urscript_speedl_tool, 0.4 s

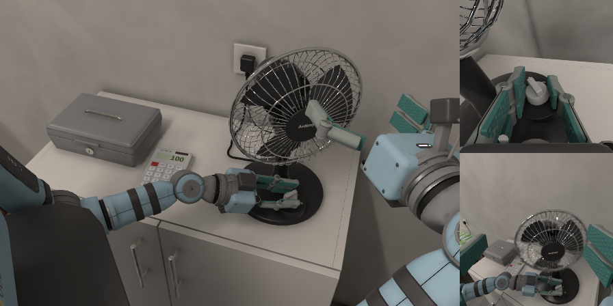R 163 315 432, -27 7 96, 95 20 25, 120. L 133 682 610, 93 32 19, 12 23 -97, 30. Camera 743, 0 68 74, 100 -1 0

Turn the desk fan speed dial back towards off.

speedl(in_tool([0.000, 0.000, 0.000, 0.00, 0.00, 0.00]), a=5) # right
rq_move(0) # right
speedl(in_tool([0.002, 0.002, 0.001, 0.45, -0.11, -0.15]), a=5) # left
rq_move(200) # left
